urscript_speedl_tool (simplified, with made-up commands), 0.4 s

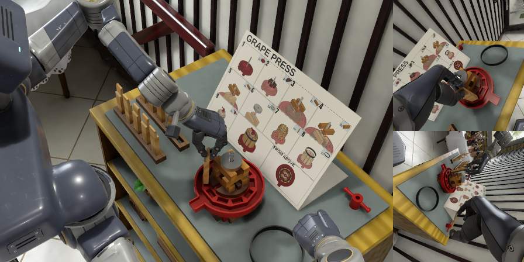R 253 905 500, 46 82 34, -59 0 81, 29, tips 15 16 125, 15 77 125, 6 43 74, -10 41 66, -21 39 60. L 33 953 775, 1 100 -4, -100 1 -6, 2, tips 15 -36 124, 24 -52 126, 5 -53 124, -10 -43 56, -22 -42 51. Base. Camera 1143, 0 75 66, 100 0 0

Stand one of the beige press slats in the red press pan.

right: speedl(in_tool([0.000, 0.000, 0.000, 0.00, 0.00, 0.00]), a=5)
right: rq_move(178)
right: set_thumb([0.000, 0.000, 0.000])
right: set_index([0.000, 0.000, 0.000])
right: set_middle([0.000, 0.000, 0.000])
right: set_ring([0.000, 0.000, 0.000])
right: set_little([0.000, 0.000, 0.000])
left: speedl(in_tool([-0.002, -0.003, 0.003, 0.00, 0.02, -0.05]), a=5)
left: rq_move(255)
left: set_thumb([0.000, 0.000, 0.000])
left: set_index([-0.001, 0.005, -0.004])
left: set_middle([0.000, 0.000, 0.000])
left: set_ring([0.000, 0.000, 0.000])
left: set_little([0.000, 0.000, 0.000])
set_base([0.000, 0.000, 0.000])
